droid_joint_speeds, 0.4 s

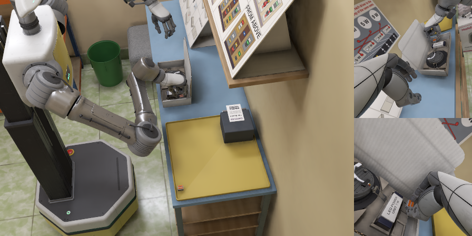R joints 52 29 -78 117 8 -101 91, 576 -25 840, 17 -11 -98, 98 -4 18, 8, tips 16 33 135, 17 65 136, 7 48 67, -11 47 60. L joints 112 85 -147 126 47 1 40, 542 305 935, 5 -7 -100, -63 77 -9, 40, tips 14 -23 134, 25 -79 136, 6 -79 136, -11 -79 132. Torso joints 698. Base. Camera 455 -1254 2170, 5 64 -77, 99 -15 -6

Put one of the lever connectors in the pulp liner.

[0.07, -0.15, -0.10, -0.16, 0.03, -0.22, -0.10, 1.00, -0.003, 0.000, 0.002, 0.000, 0.000, 0.000, 0.000, 0.000, 0.000, 0.000, 0.000, 0.000, 0.00, 0.00, 0.01, 0.01, 0.00, -0.01, 0.00, 0.62, 0.000, 0.000, 0.000, 0.000, 0.000, 0.000, 0.000, 0.000, 0.000, 0.000, 0.000, 0.000, 0.000, 0.000, 0.000, 0.000]
